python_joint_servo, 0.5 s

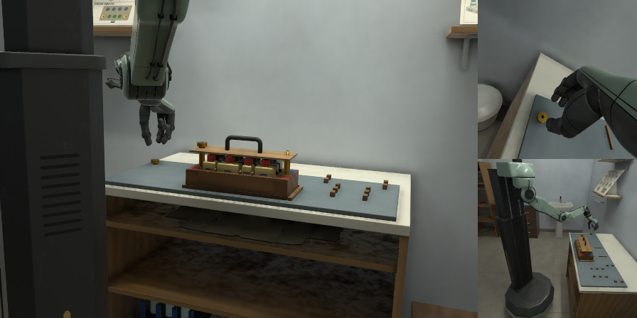R joints -73 50 51 -29 -77 53, 382 712 95, 0 0 -100, 93 36 0, 36, tips 19 28 148, 31 84 150, 8 84 150, -13 48 80. Torso joints 618. Base. Camera -251 -663 327, 56 80 -19, 82 -57 3
arm.servo_j([-1.279, 0.868, 0.885, -0.505, -1.350, 0.923])
arm.gripper.move(0.036)
arm.move_thumb(0.019, 0.028, 0.148)
arm.move_index(0.031, 0.084, 0.150)
arm.move_middle(0.008, 0.084, 0.150)
arm.move_ring(-0.013, 0.048, 0.080)
torso.move(0.618)
base.move(0.000, 0.000, 0.000)

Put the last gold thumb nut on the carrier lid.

arm.servo_j([-1.279, 0.870, 0.905, -0.502, -1.367, 0.913])
arm.move_thumb(0.019, 0.029, 0.148)
arm.move_ring(-0.013, 0.049, 0.079)
torso.move(0.582)
